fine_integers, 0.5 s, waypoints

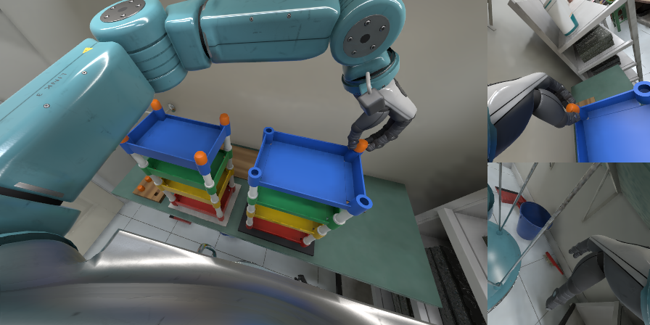R 129 -223 600, 4 -4 -100, 92 38 2, 96, tips 15 -12 123, 21 106 124, 4 106 125. L 396 -162 1212, 0 -3 -100, -29 96 -2, 19, tips 14 -29 125, 22 -63 126, 4 -63 125. Base. Head 14 53. Camera 109 18 1458, 58 15 -80, 25 -97 0
12928,-22316,60003,17164,25638,-170,9600,1503,-1204,12307,2122,10566,12424,405,10634,12532,39556,-16250,121194,4666,-30979,383,1910,1427,-2898,12466,2161,-6284,12592,378,-6331,12543,0,0,0,2505,9277

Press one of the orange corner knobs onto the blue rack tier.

12902,-22332,60011,17163,25637,-170,9600,1500,-1198,12309,2123,10560,12426,403,10630,12534,40040,-17364,123547,4685,-31082,628,3954,1518,-1887,12457,2166,-7427,12582,377,-7453,12539,-13,-21,-1,2517,9277
